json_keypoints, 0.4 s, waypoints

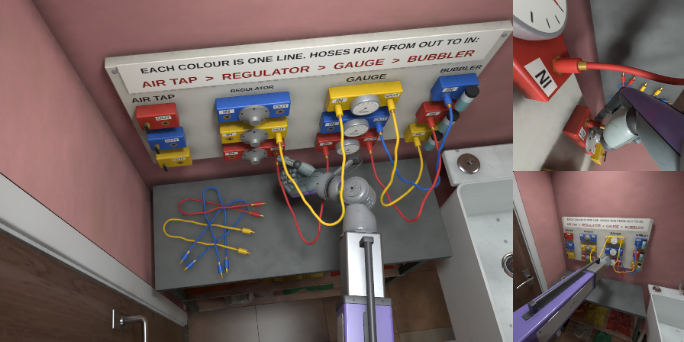R 780 -43 236, 76 63 12, 1 17 -99, 0, tips 12 40 121, 16 62 122, 7 33 70, -8 28 64, -17 31 56. Base. Camera 328 128 1277, 38 -9 -92, -24 -97 0
{"arm": {"points": [688.0, -118.9, 222.0, 779.6, -44.5, 246.0, 779.8, -41.1, 226.3], "thumb": [11.7, 40.1, 121.2], "index": [15.7, 62.4, 122.2], "middle": [7.0, 32.5, 69.6], "ring": [-7.9, 28.4, 64.3], "little": [-16.9, 31.2, 56.4]}, "base": [0.0, 0.0, 0.000]}

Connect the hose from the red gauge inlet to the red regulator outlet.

{"arm": {"points": [701.4, -118.7, 230.3, 793.1, -44.9, 255.3, 793.6, -41.5, 235.6], "thumb": [20.1, 74.8, 100.0], "index": [24.5, 21.9, 102.5], "middle": [6.9, 32.6, 69.3], "ring": [-8.2, 28.4, 63.3], "little": [-16.3, 31.2, 57.3]}, "base": [0.1, 0.0, 0.000]}
